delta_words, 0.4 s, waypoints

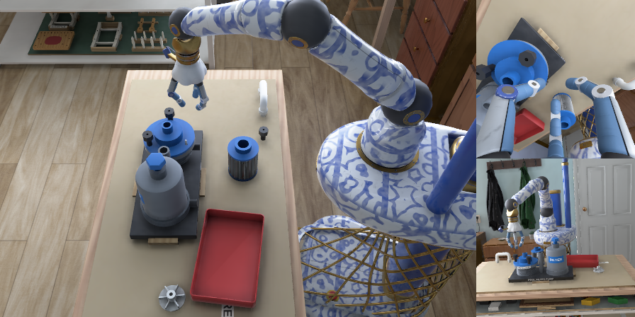R -128 883 906, -1 100 0, 97 1 25, 38, tips 0 -27 147, 24 13 147, -23 13 146. Base. Camera 1874, 0 78 62, 100 0 0

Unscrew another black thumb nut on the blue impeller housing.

R left 60 up 5 near 4 tipnear 1 cw 37 close 1i500500500m500499500
